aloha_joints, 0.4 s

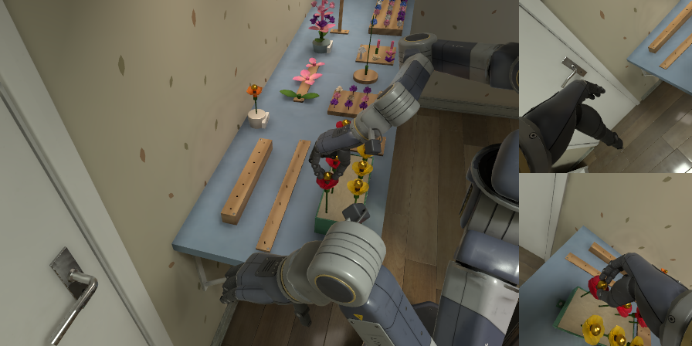R joints 18 75 -90 113 38 -87 79, 422 27 206, 3 3 -100, 97 25 4, 17, tips 15 31 124, 23 64 125, 6 63 125, -10 40 64, -21 39 57. L joints 90 52 -37 119 67 -111 -4, 334 422 303, 0 0 -100, -100 0 0, 96, tips 15 12 123, 21 -106 124, 4 -106 125, -13 -107 122, -28 -104 102. Torso joints 590. Base. Camera 148 676 872, 43 -59 -69, -84 -54 -6
[1.573, 0.901, -0.638, 2.070, 1.168, -1.944, -0.069, 1.00, 0.015, 0.012, 0.123, 0.021, -0.106, 0.124, 0.004, -0.106, 0.125, -0.013, -0.107, 0.122, -0.028, -0.104, 0.102, 0.315, 1.304, -1.564, 1.975, 0.657, -1.526, 1.374, 0.18, 0.015, 0.031, 0.124, 0.023, 0.064, 0.125, 0.006, 0.063, 0.125, -0.010, 0.040, 0.064, -0.021, 0.039, 0.057, 0.590, 0.000, 0.000, 0.000]

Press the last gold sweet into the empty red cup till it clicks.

[1.573, 0.901, -0.638, 2.070, 1.168, -1.944, -0.069, 1.00, 0.015, 0.012, 0.123, 0.021, -0.106, 0.124, 0.004, -0.106, 0.125, -0.013, -0.107, 0.122, -0.028, -0.104, 0.102, 0.320, 1.299, -1.570, 1.977, 0.650, -1.523, 1.375, 0.03, 0.015, 0.039, 0.122, 0.023, 0.059, 0.124, 0.006, 0.058, 0.124, -0.010, 0.041, 0.063, -0.021, 0.039, 0.057, 0.590, 0.000, 0.000, 0.000]
